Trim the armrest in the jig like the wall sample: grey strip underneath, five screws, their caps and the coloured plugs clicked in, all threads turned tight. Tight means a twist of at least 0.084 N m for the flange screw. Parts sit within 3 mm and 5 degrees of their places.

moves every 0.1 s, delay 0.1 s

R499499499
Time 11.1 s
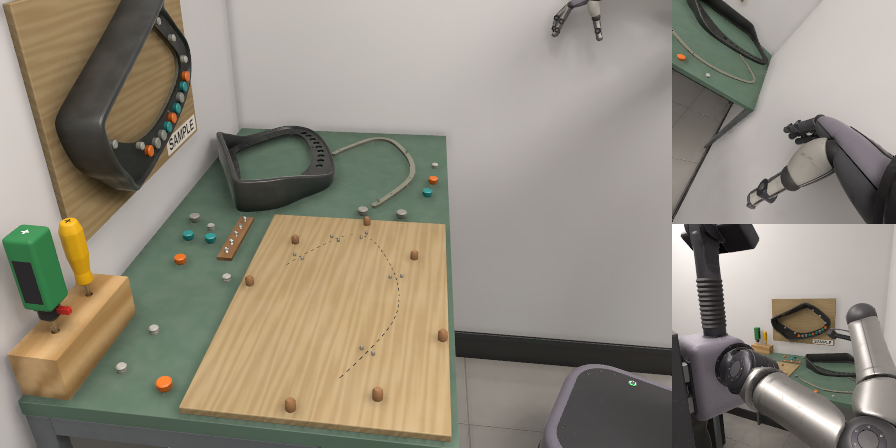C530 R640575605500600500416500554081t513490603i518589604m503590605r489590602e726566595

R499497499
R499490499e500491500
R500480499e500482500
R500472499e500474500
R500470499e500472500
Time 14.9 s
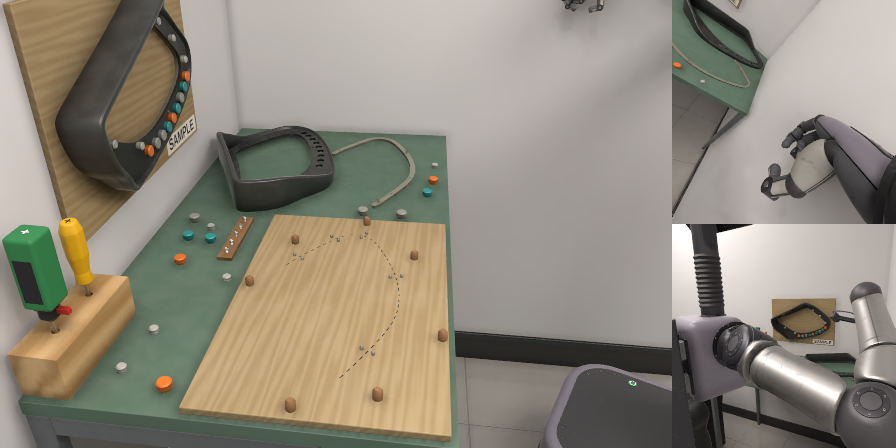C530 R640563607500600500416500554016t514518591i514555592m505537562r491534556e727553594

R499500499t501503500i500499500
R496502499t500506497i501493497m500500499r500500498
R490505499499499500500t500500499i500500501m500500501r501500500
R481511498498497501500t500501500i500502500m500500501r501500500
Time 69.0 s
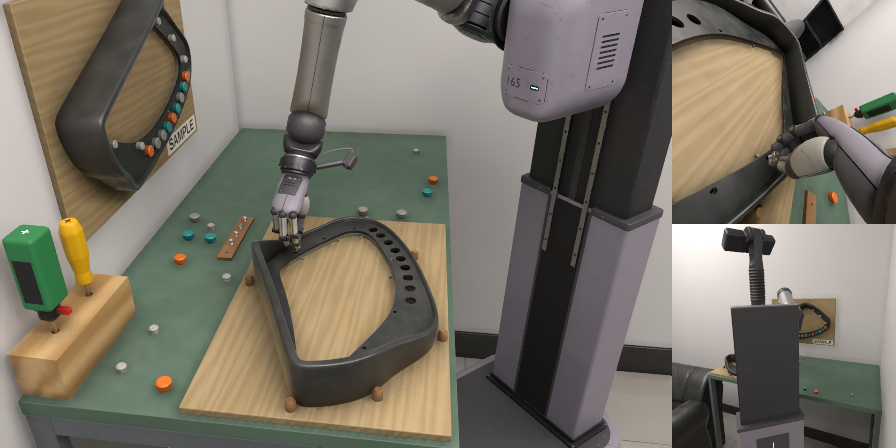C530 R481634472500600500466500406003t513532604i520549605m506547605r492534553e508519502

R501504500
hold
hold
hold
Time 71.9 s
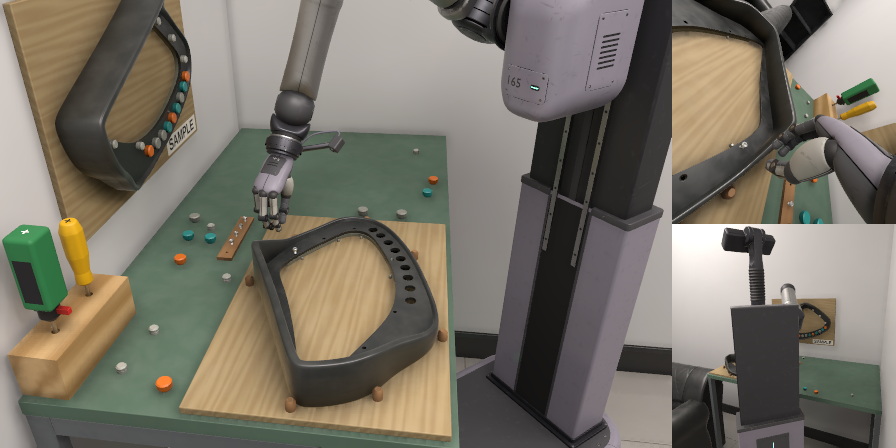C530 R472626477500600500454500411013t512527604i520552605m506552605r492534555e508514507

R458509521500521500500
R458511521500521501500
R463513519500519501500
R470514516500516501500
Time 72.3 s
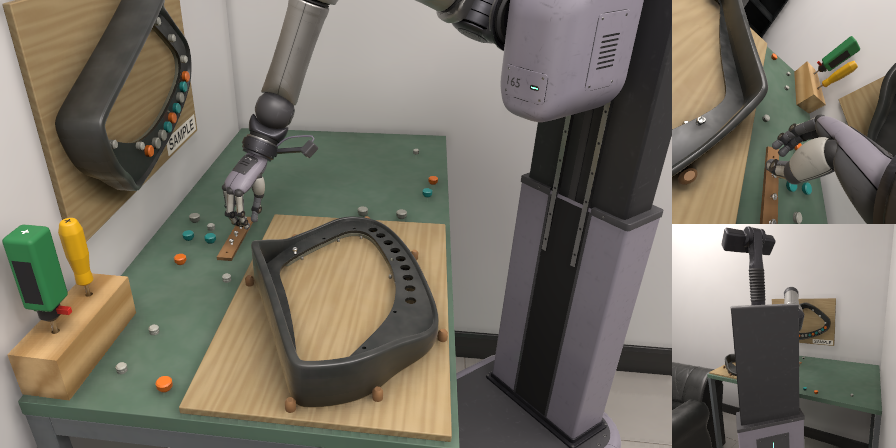C530 R457629484500600500435500424013t512527604i520552605m506552605r492534555e505519511

R478516511500511500500
R485517507
R492513504
R497507502
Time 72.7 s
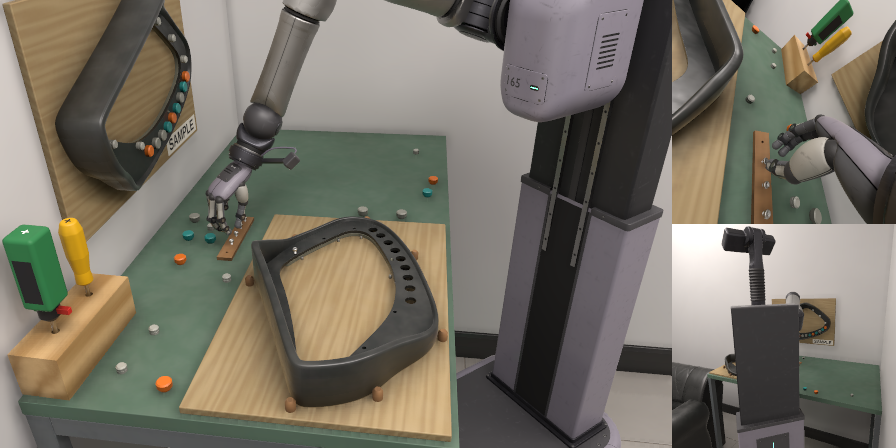C530 R450635488500600500426500433013t512527604i520552605m506552605r492534555e502526512

hold
R501499499500500501500
hold
hold
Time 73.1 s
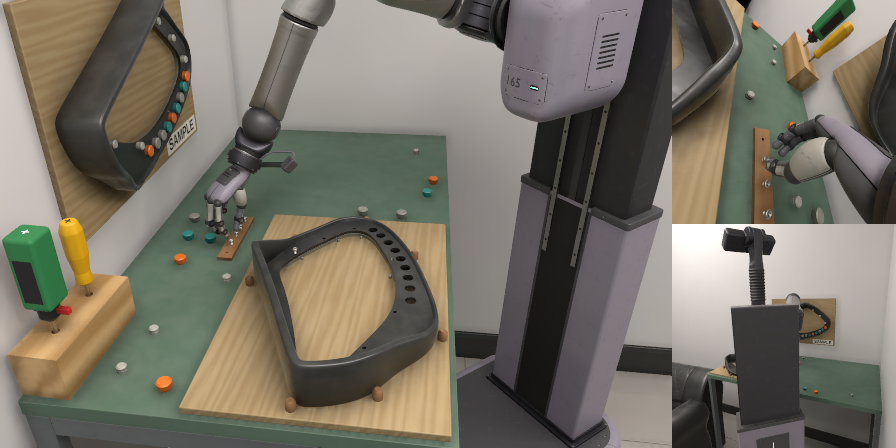C530 R449636488500600500426500433013t512527604i520552605m506552605r492534555e501528513

hold
hold
R501505500
R501510500
R501514500
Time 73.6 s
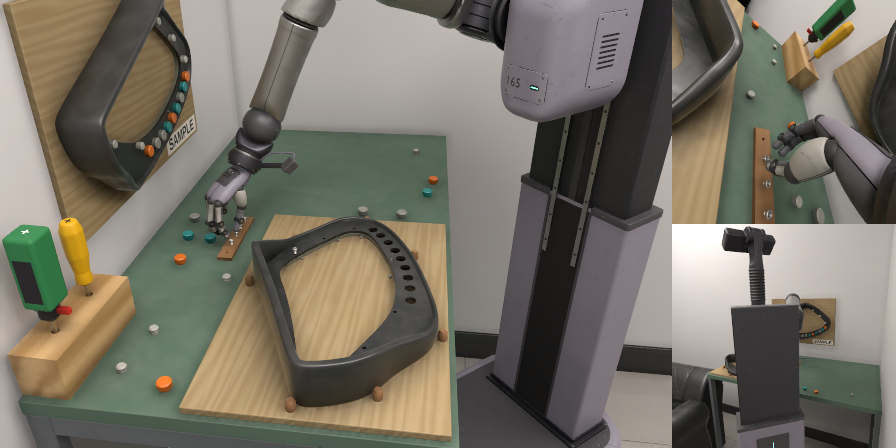C530 R449637488500600500426500433013t512527604i520552605m506552605r492534555e501528512

R502514500
R502509500
R501504500
hold
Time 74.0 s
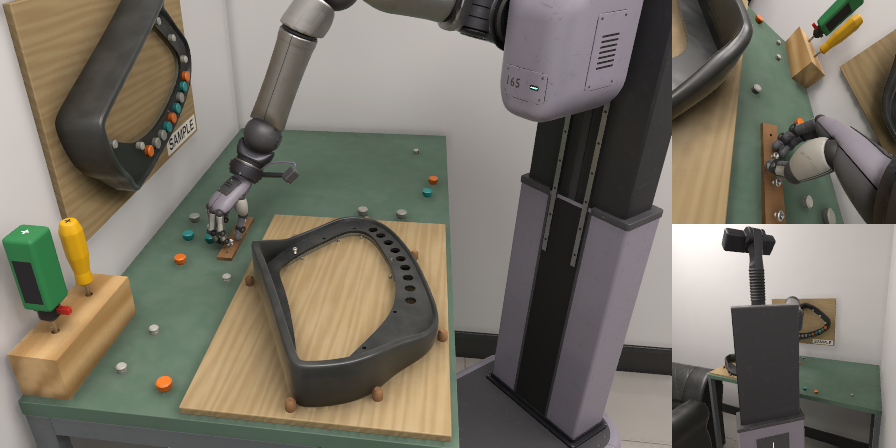C530 R449641488500600500426500433013t512527604i520552605m506552605r492534555e500532511

hold
hold
Rt500505500i500495500m500495500
R501499500
Rt500505500
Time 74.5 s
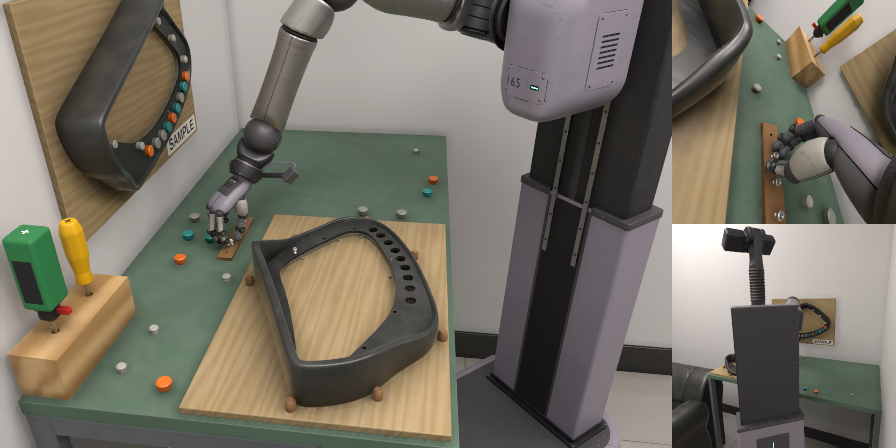C530 R449641488500600500426500433010t513528605i520550606m506550605r492534555e500533511

Rt500503499m500499499
Rt500503499m500499499r500500499
Ri500498499r500500498
hold
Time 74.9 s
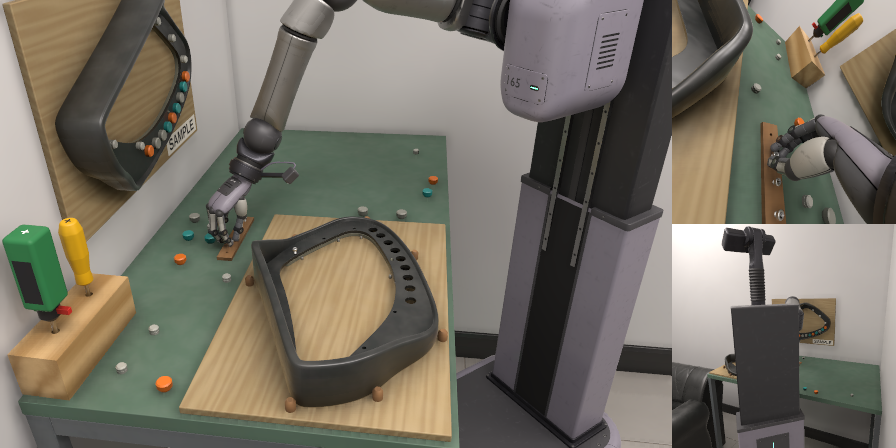C530 R449641488500600500426500433004t513531604i520548605m506548605r492534555e500533511

R501498500
R501497500r500500499
R501495500
R501494500
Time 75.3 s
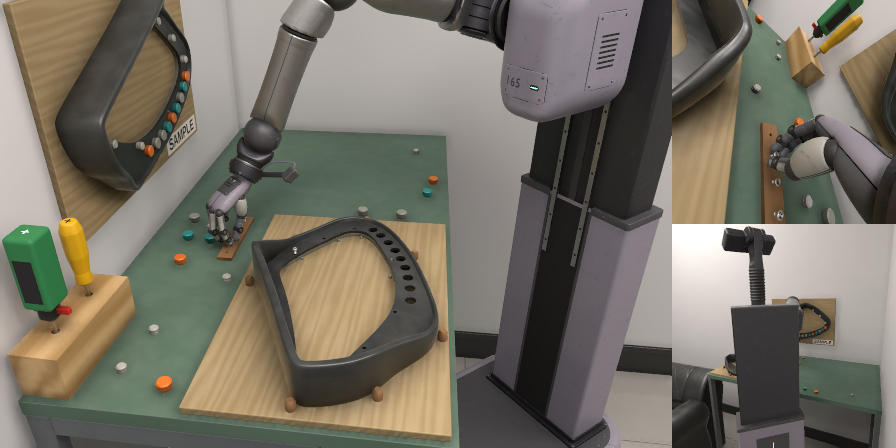C530 R449641488500600500426500433004t513531604i520547605m506547604r492534553e500532511

R501493499
R501490499e503491498
R503487499
R510484499500502500500
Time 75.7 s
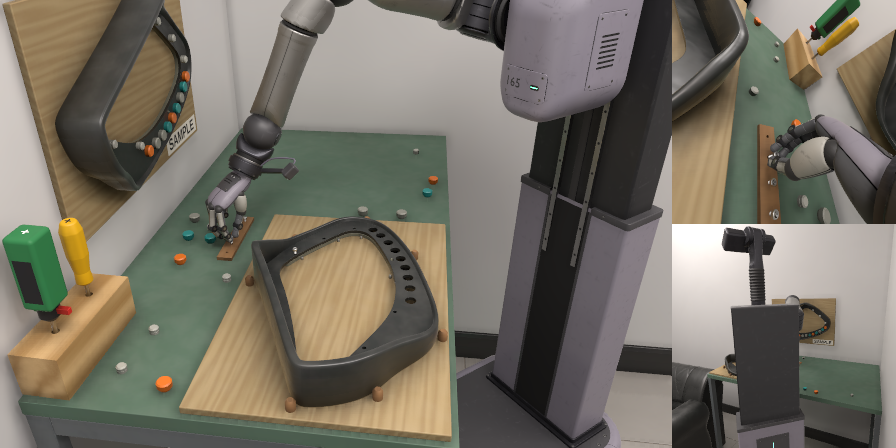C530 R449639488500600500426500433004t513531604i520547605m506547604r492534553e500531511

R520484497500505500500
R533485495500511500500
R545487495500517500500
R554487494500521500500
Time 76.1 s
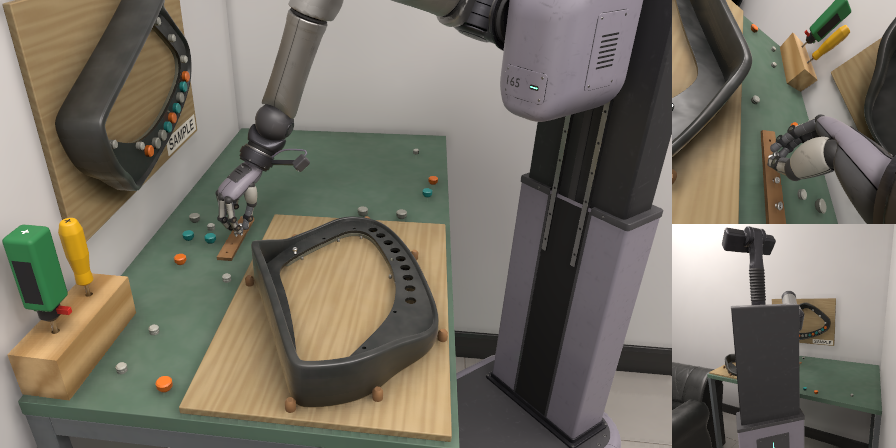C530 R456634487500600499421500439004t513531604i520547605m506547604r492534553e504524507

R560488495501523500500
R560489496501523500500
R559492497501523500500e541487459
R555496497500522500500e533491470
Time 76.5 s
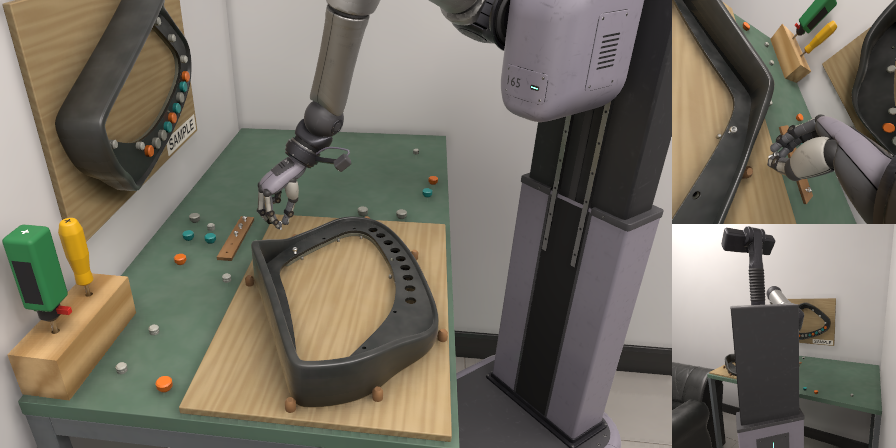C530 R476630485500600500408500461003t513531604i520547605m506547604r492534553e517517489

R551502496500519500500e524495480
R539509497500514500500e510503488
R525513498e499508496
R512512500e494508500
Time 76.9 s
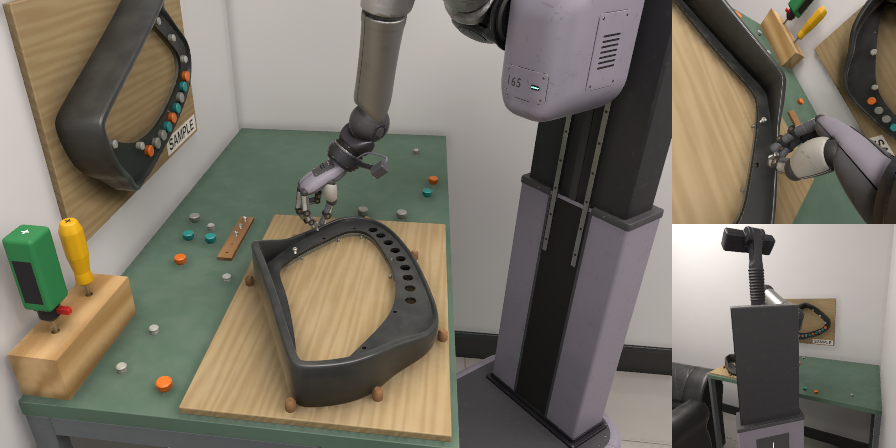C530 R491631484499600500402499481003t513531604i520547605m506547604r492534553e526515480

R505507500e495505501
Re497501501
R501499499500501500500
hold
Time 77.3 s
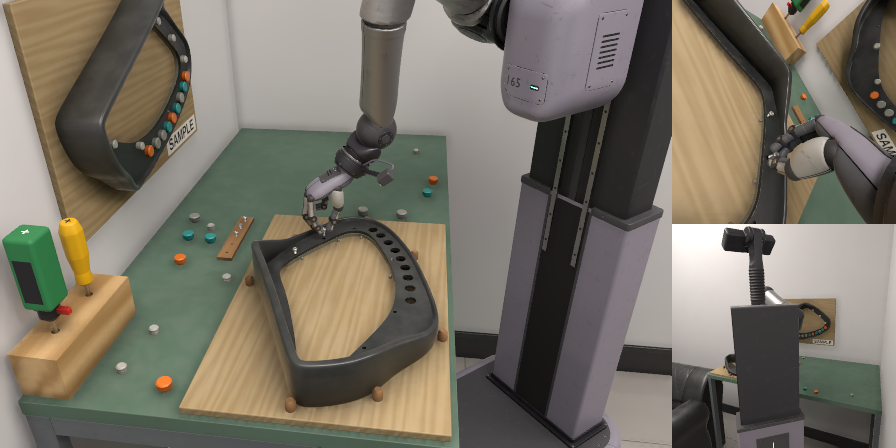C530 R493634485500600500402500482003t513531604i520547605m506547604r492534553e524518480

hold
hold
R500502500e496501503
R500504500e492503506
R500505500e490504507
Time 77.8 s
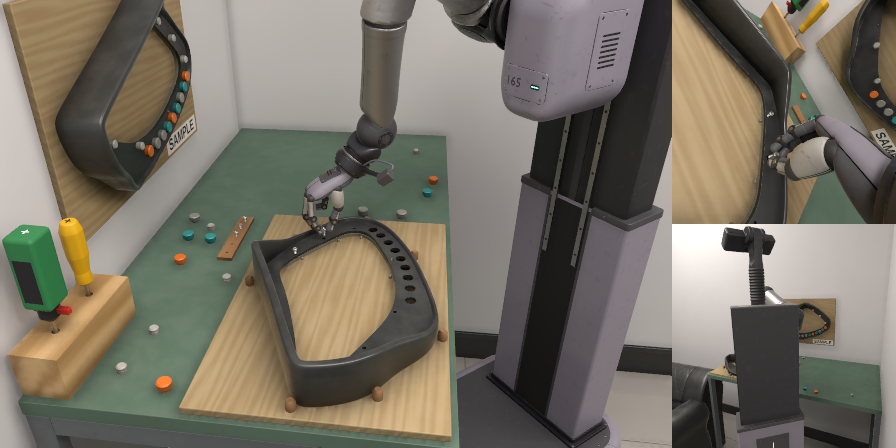C530 R493634484500600500401500483003t513531604i520547605m506547604r492534553e524517480

R500504500e491503507
hold
hold
hold
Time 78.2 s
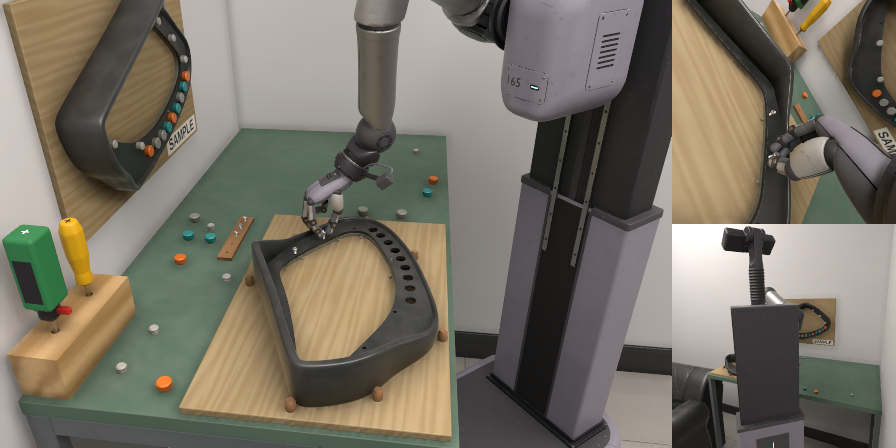C530 R493635484500600500401500483003t513531604i520547605m506547604r492534553e521519483

Rt501502500i499500500m500498500
hold
hold
R501497500
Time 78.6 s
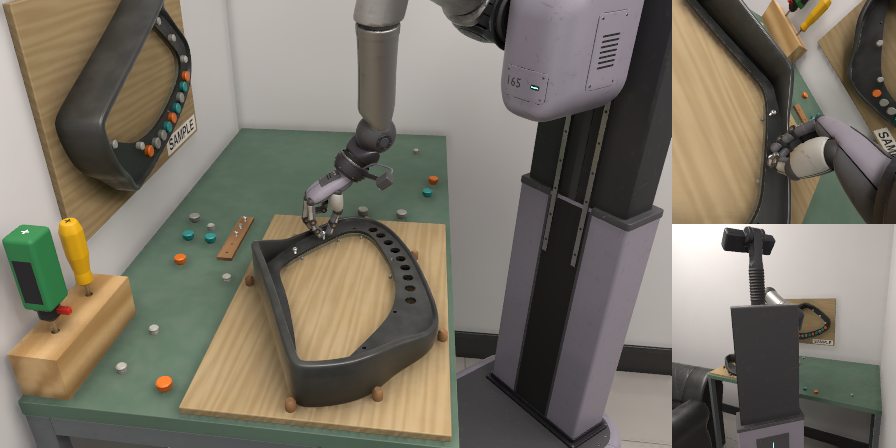C530 R493635484500600500401500483004t513531604i520547605m506547605r492534553e521519483

R501495500e497495506
hold
hold
hold
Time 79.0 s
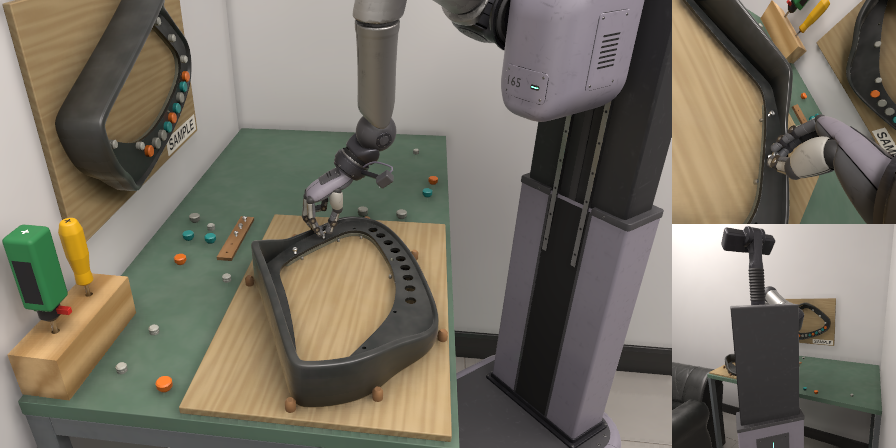C530 R493634484500600500401500483003t513531605i519548605m506546605r492534553e520517484

hold
R501501500
R502503501
hold
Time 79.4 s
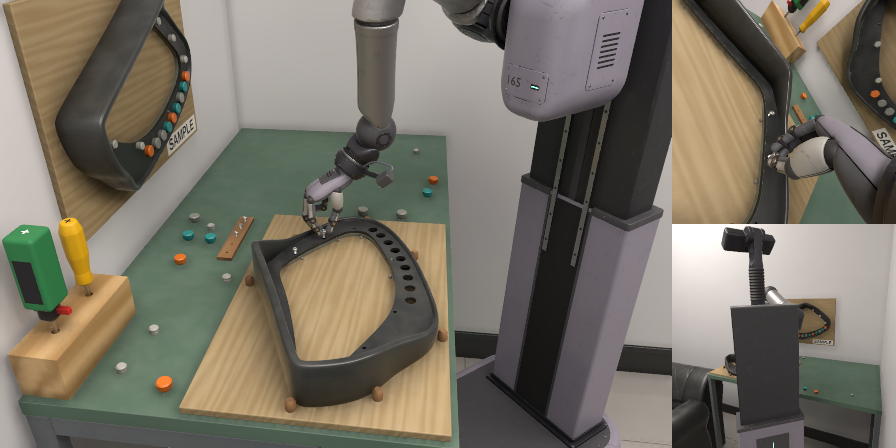C530 R493634485500600500401500483003t513531605i519548605m506546605r492534553e520517484

hold
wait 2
R501501499
R500502499
hold
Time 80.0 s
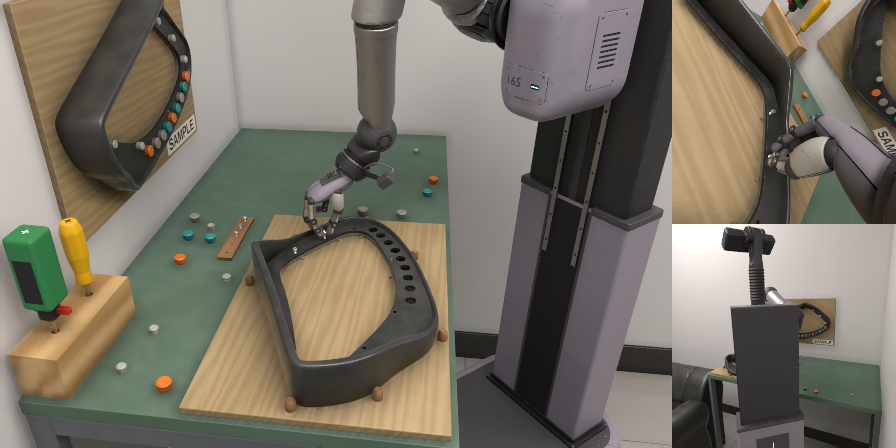C530 R493635485500600500401500483003t513531605i519548605m506546605r492534553e520518484

hold
hold
Rt499502499i500499500
Rt500501500m499500500
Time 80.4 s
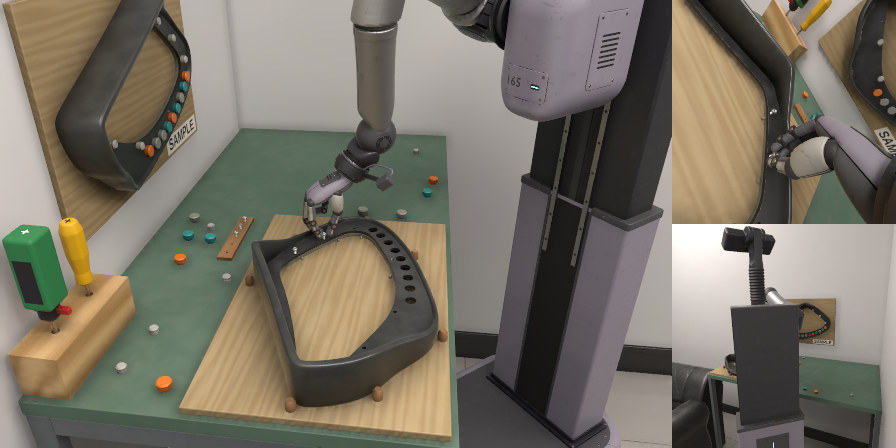C530 R493636485500600500401500483003t513531605i519548605m506546605r492534553e520519484

R501499500t500499500i500501500m500501500
Rt500497500i500502500m500502500
Rt500496500i500504500m501504500
Ri500504500
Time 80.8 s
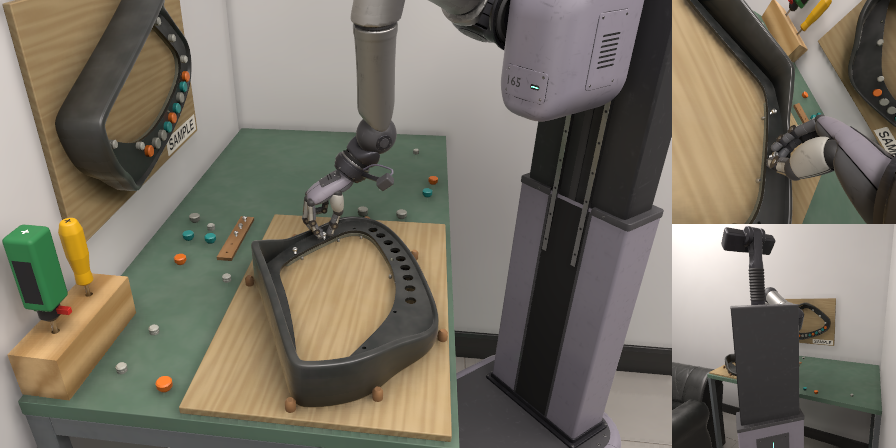C530 R493636485500600500401500483006t513530605i520549605m505548605r492534553e520519484

Rt500497500i500502500m500503500
Rm500502500r500500502
R501498500
R500493500r500500502
R496487501
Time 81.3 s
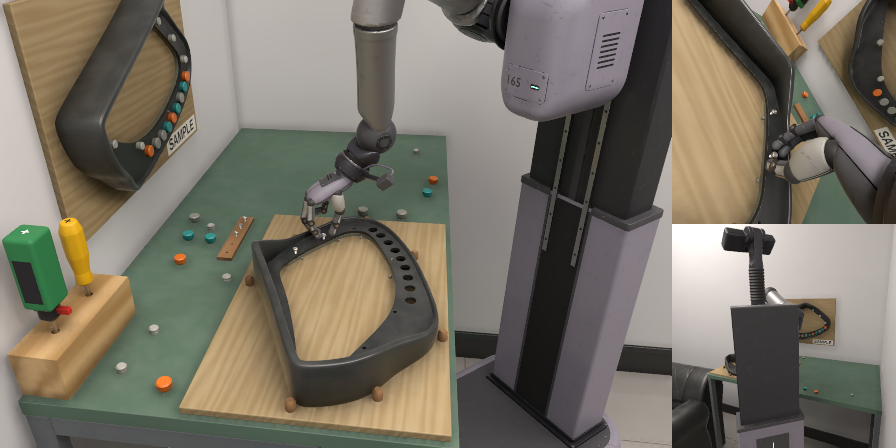C530 R493636485500600500401500483013t513526605i520552605m506551605r492534554e520519484

R484486504500499500500r500500501
R470489507
R454494512500499500500
R443497515500499500500
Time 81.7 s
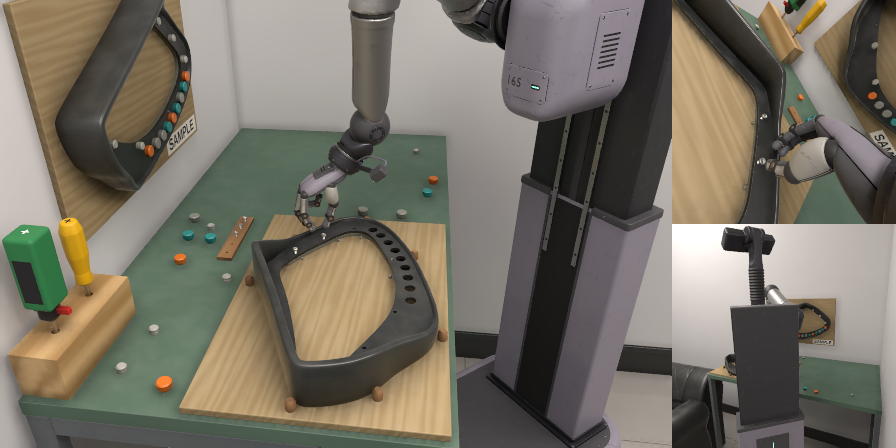C530 R489632486500600500402500482013t513526605i520552605m506552605r492534555e519515487

R436498517500498500500
R435499517
R437501517
R443504516501499501500
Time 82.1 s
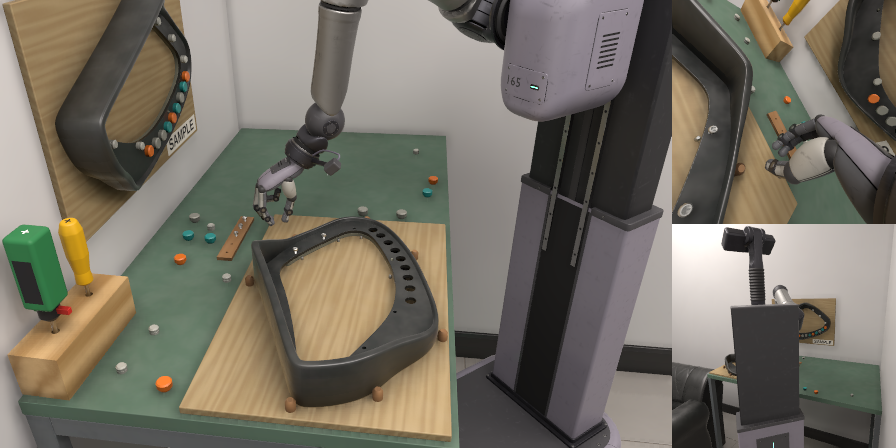C530 R468631490500600499402500480013t513526605i520552605m506552605r492534555e511516498

R457510512
R471514508
R485512504
hold
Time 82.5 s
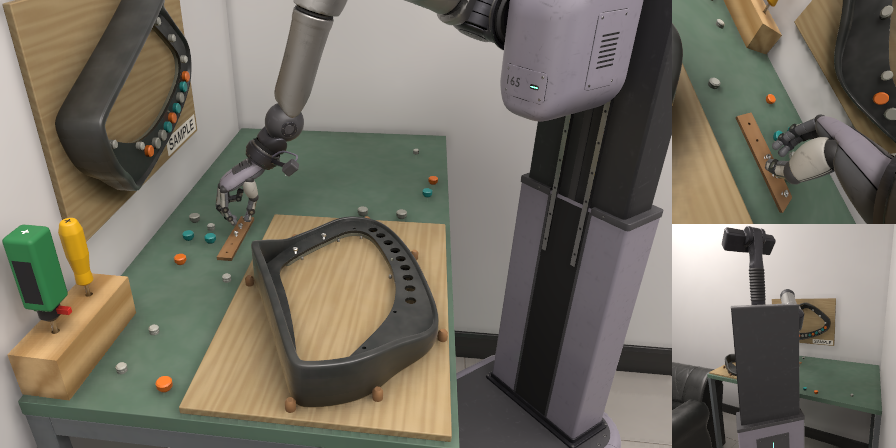C530 R452634495500600500402500480013t513526605i520552605m506552605r492534555e505523506

hold
hold
hold
R502504500
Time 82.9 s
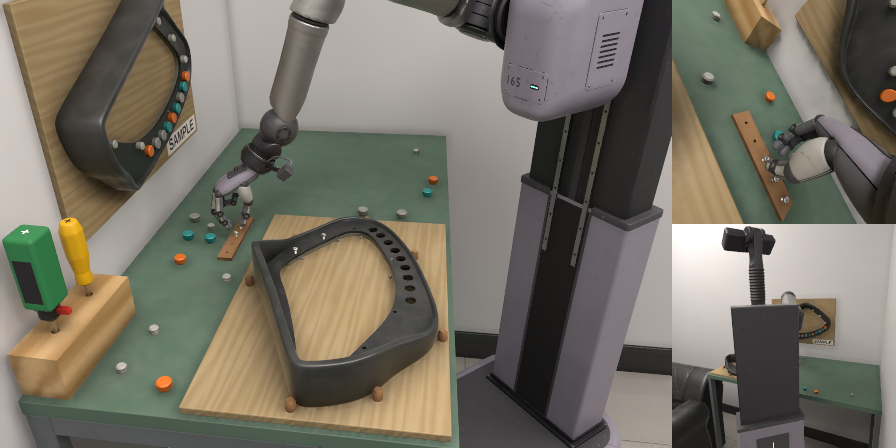C530 R450636495500600500402500480013t513526605i520552605m506552605r492534555e504525506

R502510500
R502514500
R501513500
R501509500
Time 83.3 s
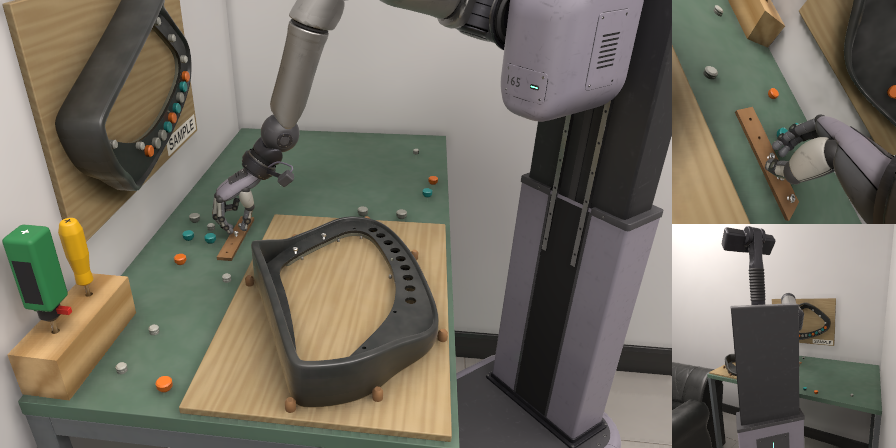C530 R450639496500600500402500480013t513526605i520552605m506552605r492534555e503527506

hold
hold
R502499499500499500500i500501500
hold
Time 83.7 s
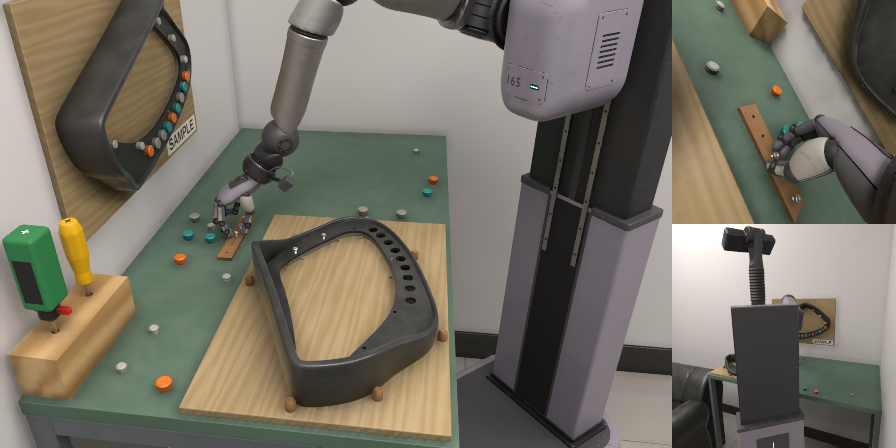C530 R450641496500600500402500480013t513526605i520552605m506552605r492534555e502530506

Ri501501500
hold
Rt500505500i500496500m499496500
R500499500i500495500
Rt500505500m500496500
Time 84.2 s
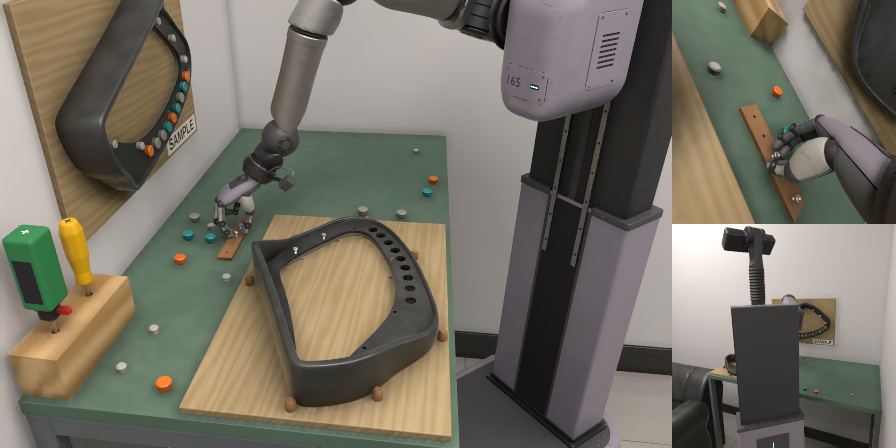C530 R451641495500600500402500479010t513528605i520551605m505550605r492534555e502529506

Rt500503499i500498500m500499500r500500499
Rt500503499i500499500m500499500
Rt500503499r500500498
hold
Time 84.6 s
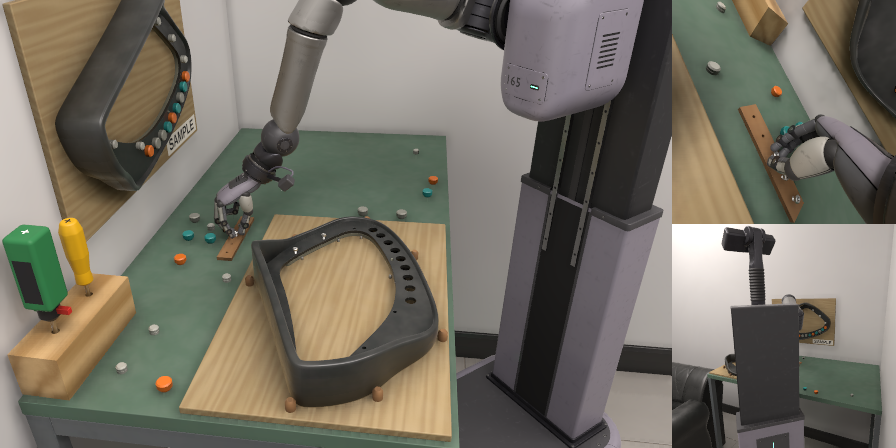C530 R450641496500600500402500479004t513531604i520548605m505548605r492534555e502530506

hold
Rr500500499
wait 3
R501498499
R501497499
R501495499i499499499m500499499
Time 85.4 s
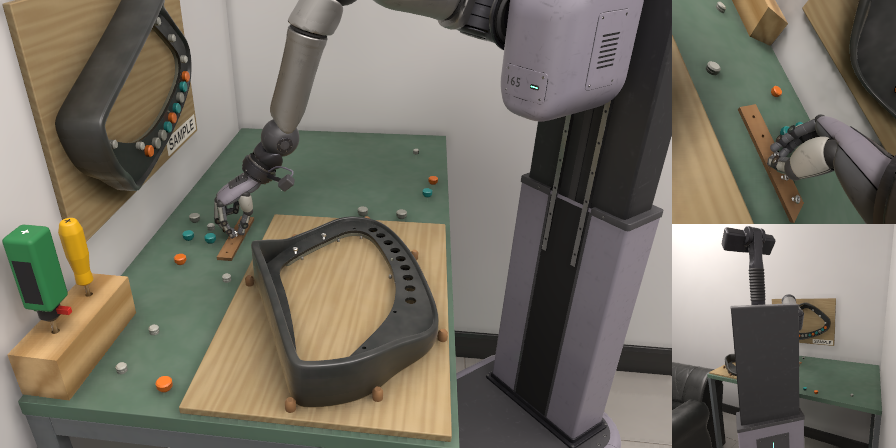C530 R450641496500600500402500479004t513532604i520548605m505548605r492534553e502529506

R501494500
R501492500
R501489500i500499500m500499500
R505487499500501500500
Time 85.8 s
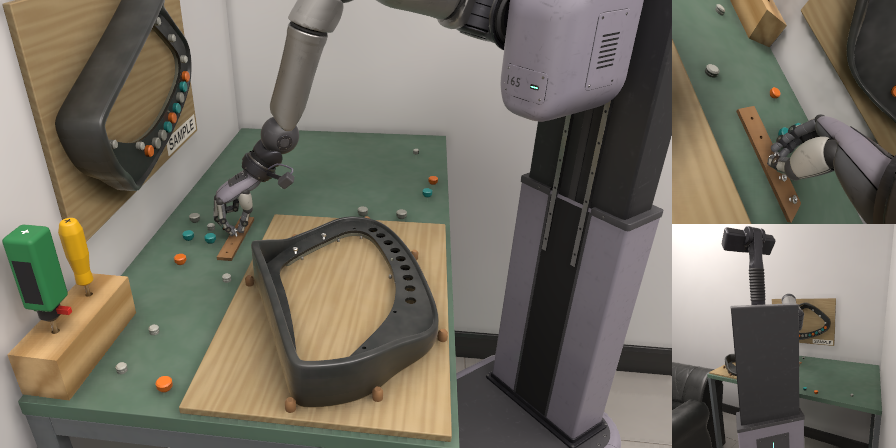C530 R450640496500600500402500479003t513532604i519548605m505547605r492534553e502528506

R512485499
R525484498500503500500
R541486497500506500500
R554488497500509500500
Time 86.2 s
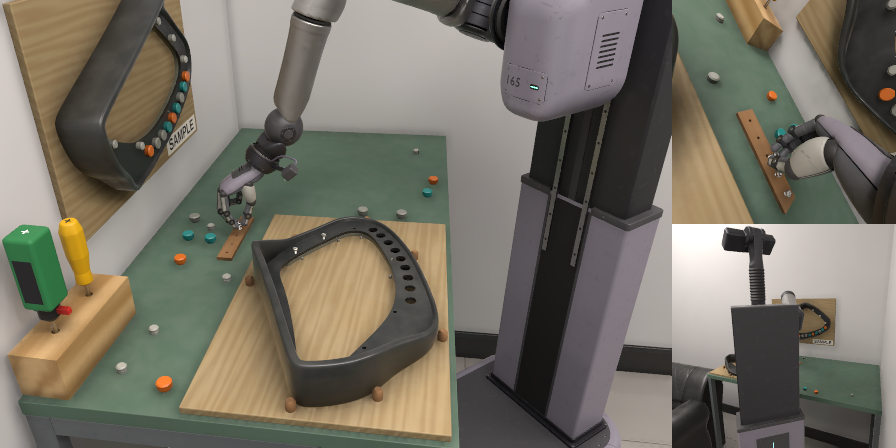C530 R453635495500600500402500480003t513532604i520548605m505547605r492534553e505523505

R561489497500510500500
R564490498500511500500
R565491498500511500500
R565492498500511500500
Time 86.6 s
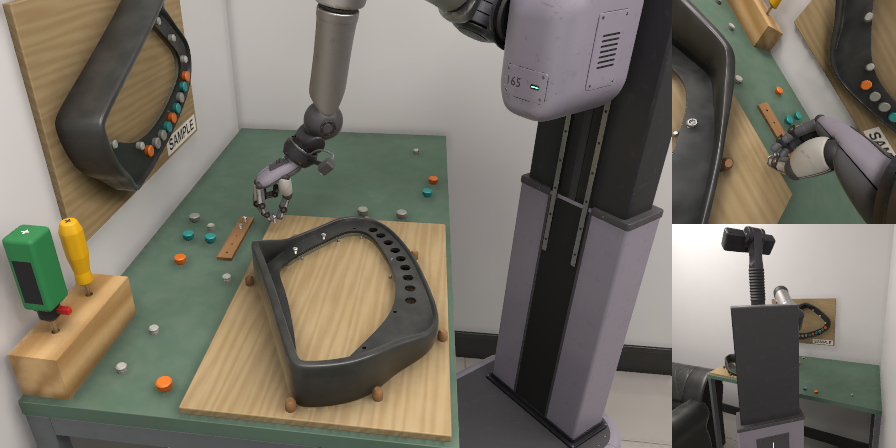C530 R472632494500600500400500491003t513532604i520548605m505547605r492534553e512516496

R564494498501510500500
R562497498501509500500
R558501498500509499500e512501486
R548505498500508499500e498507498
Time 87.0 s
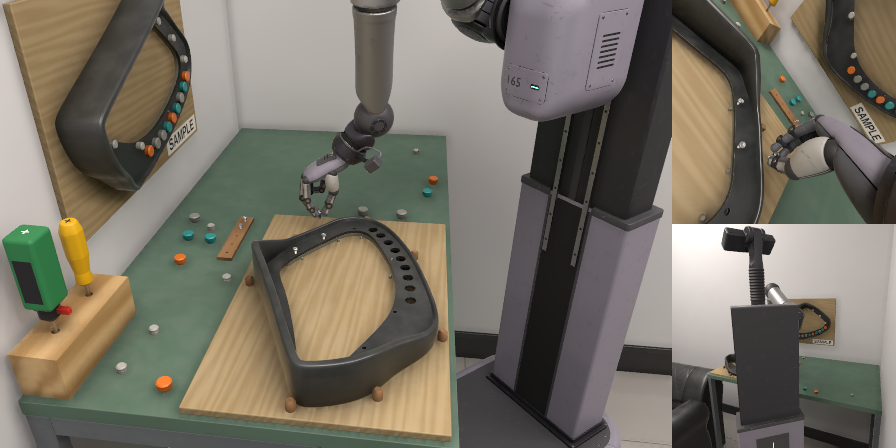C530 R494630494499600500400499503003t513532604i520548605m505547605r492534553e521513486

R534511499e488513503
R519512499e489515501
R509509499500501500500e493511500
hold
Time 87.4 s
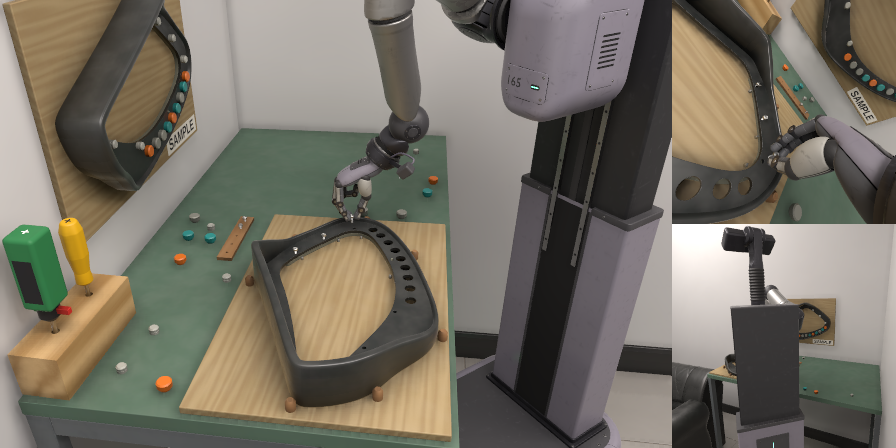C530 R507632494500600500400500510003t513532604i520548605m505547605r492534553e520516485

hold
hold
hold
R500499500
hold
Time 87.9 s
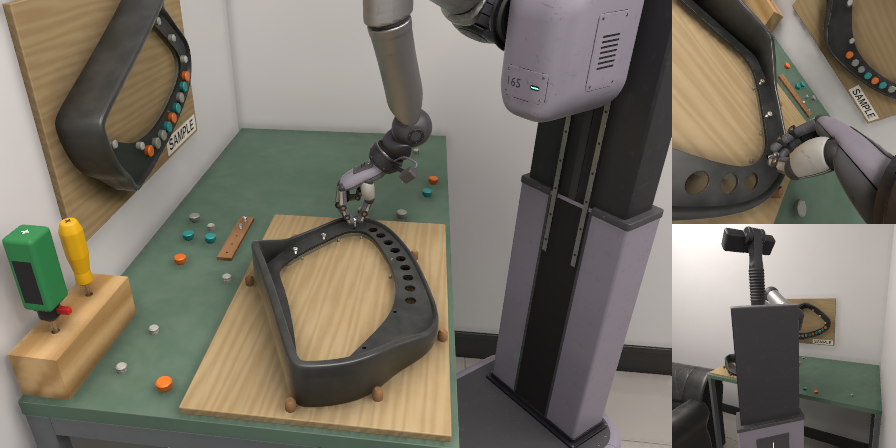C530 R507633493500600500401500510003t513532604i520548605m505547605r492534553e519518485

R499499500
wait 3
R501500500
hold
hold
R501502500
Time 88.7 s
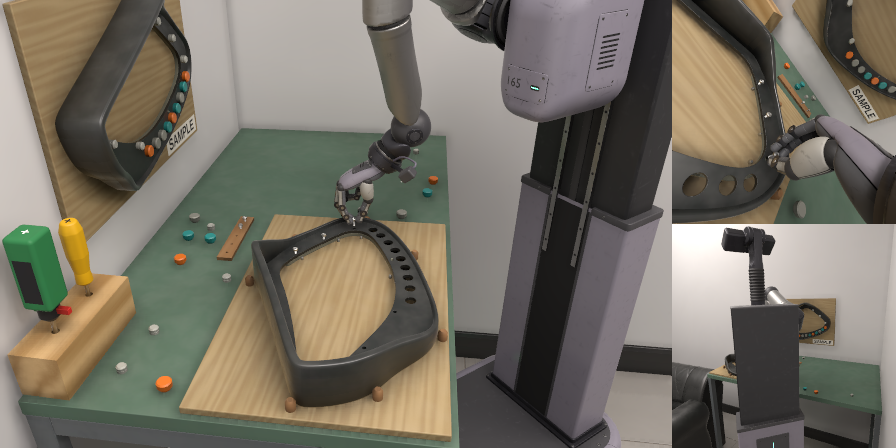C530 R507633494500600500401500510003t513532604i520548605m505547605r492534553e519518486

R501504500
R501505500
R500504500
R501503500
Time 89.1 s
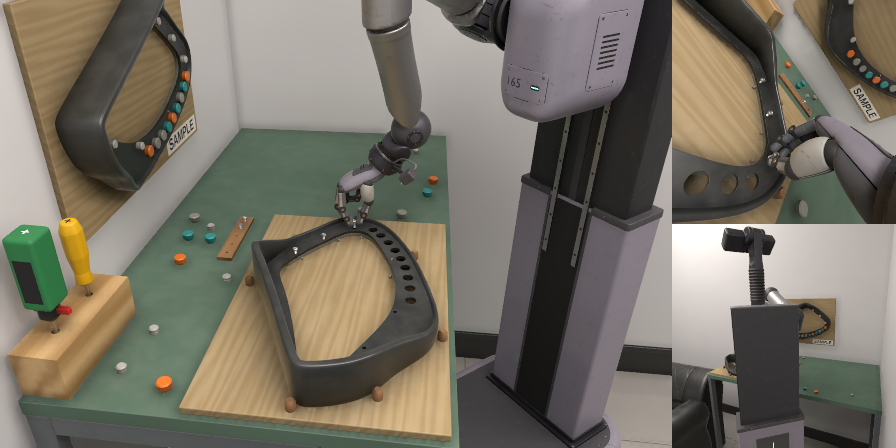C530 R507635494500600500401500510003t513532604i520548605m505547605r492534553e518519485

hold
hold
hold
hold
hold
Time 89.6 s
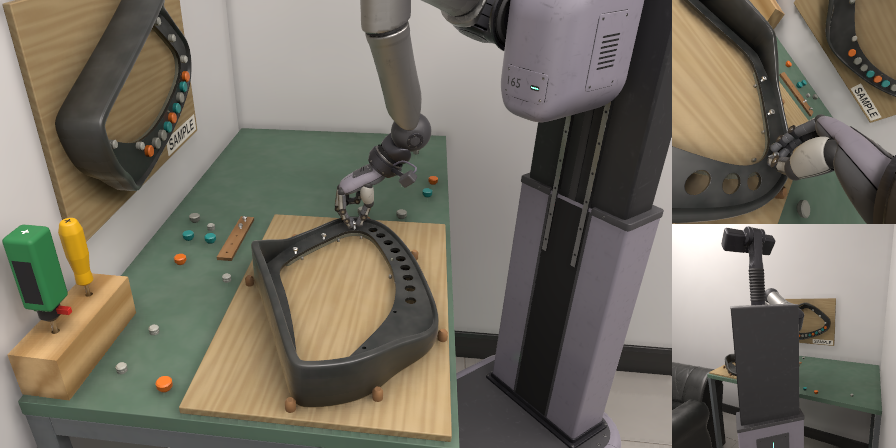C530 R507636494500600500401500510003t513532604i520548605m505547605r492534553e518520485

hold
hold
hold
R501501499
R501502499
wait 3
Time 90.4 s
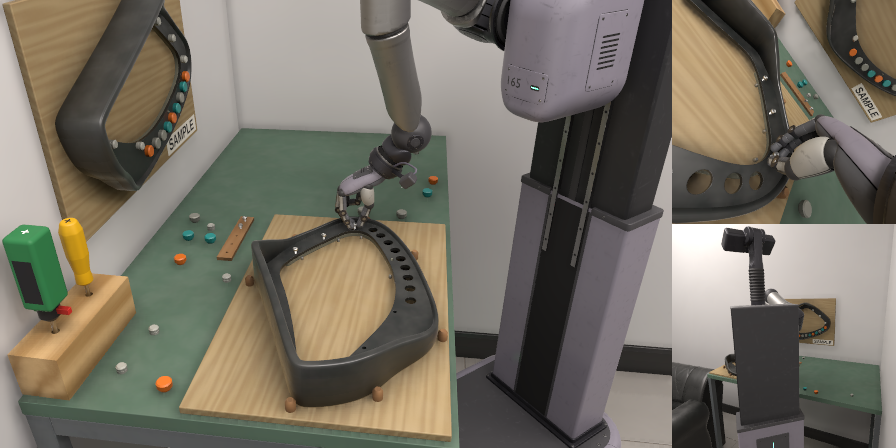C530 R507636493500600500401500510003t513532604i520548605m505547605r492534553e518521485

Rt499501500
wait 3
Rt501500500i500501500m500499500
Rt501498500i500502500m500502500
Rt500497500i500503500m500503500
Rt500496500i500503500m500504500
Rt500497500i500503500
Rt500498500m500502500r500500501
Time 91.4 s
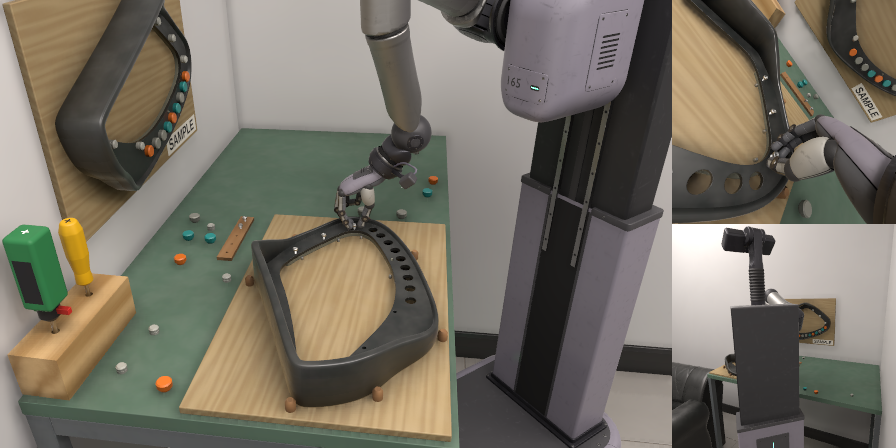C530 R508636494500600500401500510009t513529605i520550605m505550605r492534553e518521485

Rr500500502
R500495500
R499488500
R490485501r500500501
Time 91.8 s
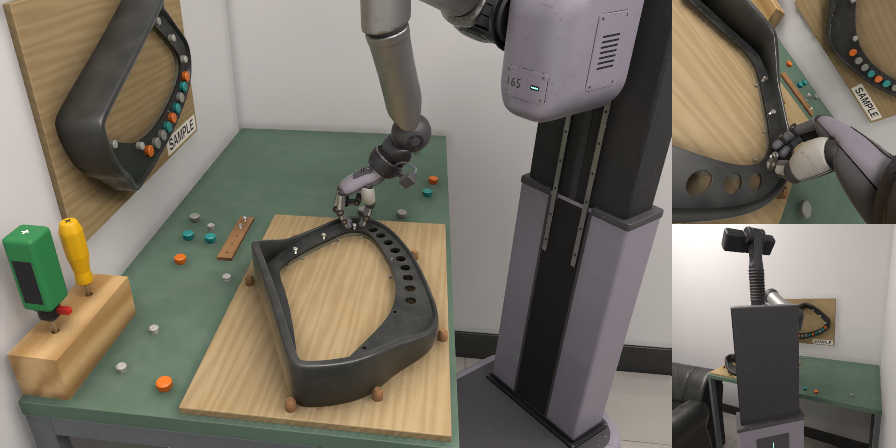C530 R507636494500600500401500510012t513527604i520552605m505552605r492534555e518521485

R477487504
R461492507500501500500
R446496509
R437498511500501500500
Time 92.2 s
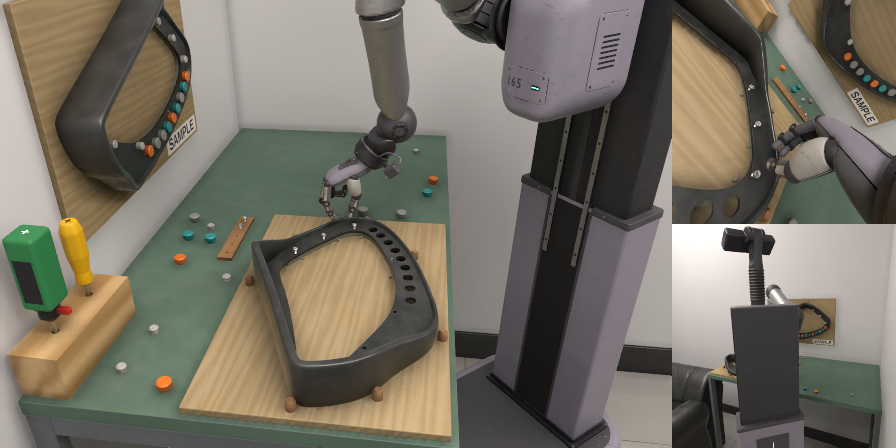C530 R499632495500600500401500511012t513527604i520552605m505552605r492534555e518515489

R432498512
R431498512500501500500
R431498512
R433499512501502501500
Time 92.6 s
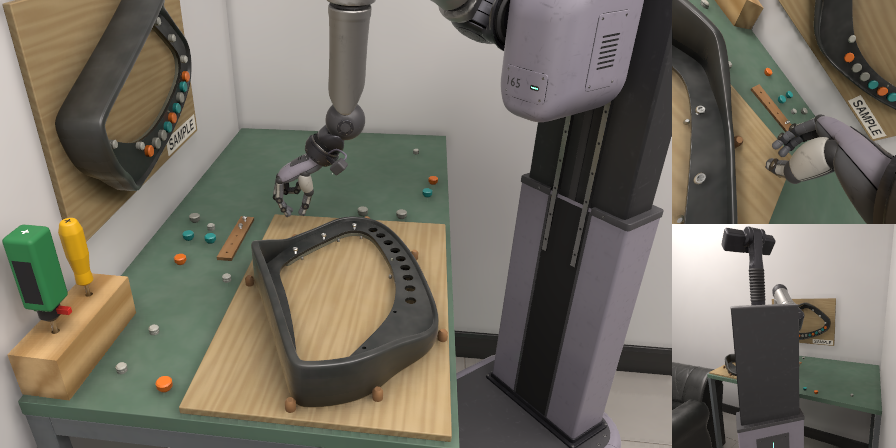C530 R476632498500600500401500512012t513527604i520552605m505552605r492534555e513515496

R437501511
R448506509
R463513506
R478514504
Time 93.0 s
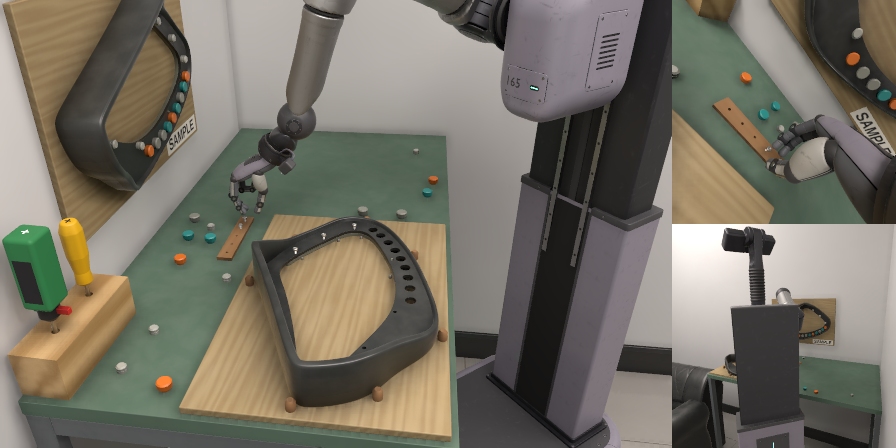C530 R455633502500600500401500513012t513527604i520552605m505552605r492534555e509520500

hold
hold
hold
hold
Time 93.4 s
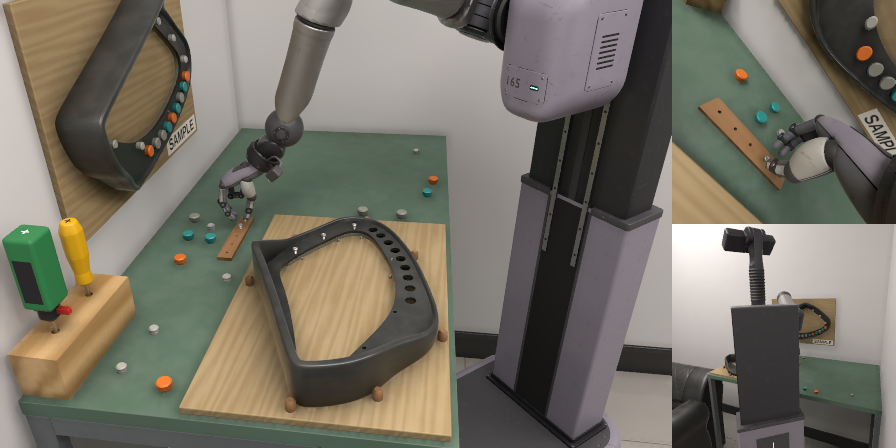C530 R451636503500600500401500513012t513527604i520552605m505552605r492534555e506525500

hold
hold
R501505500
R501510500
R501514500
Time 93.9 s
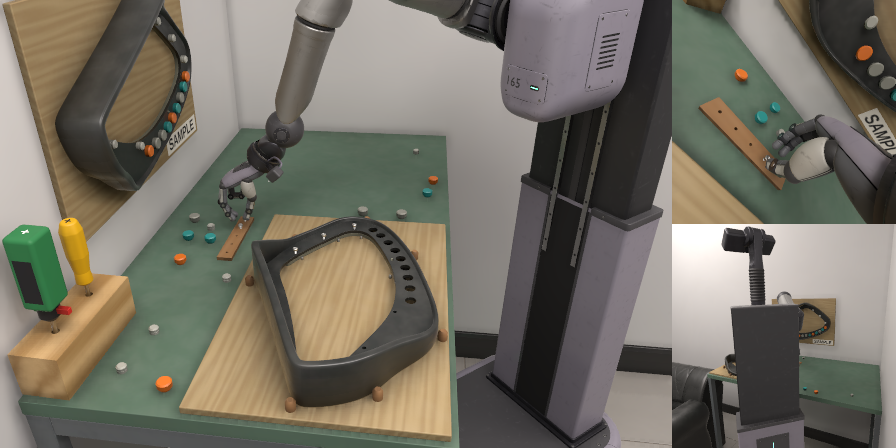C530 R451637503500600500401500513012t513527604i520552605m505552605r492534555e506525501

R501514500
R501509500
hold
hold
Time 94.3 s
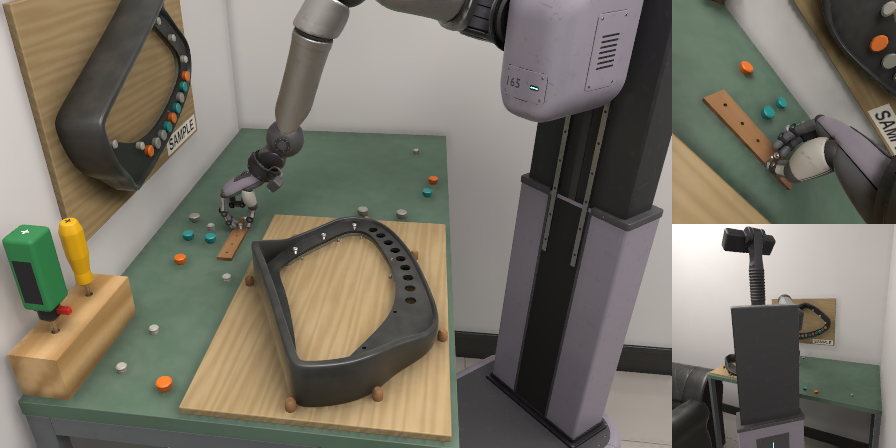C530 R451641503500600500401500513012t513527604i520552605m505552605r492534555e505529501

R502500500
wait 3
Rt500504500i500496500m500496500
Rt500505500i500495500
Ri500495500m500496500
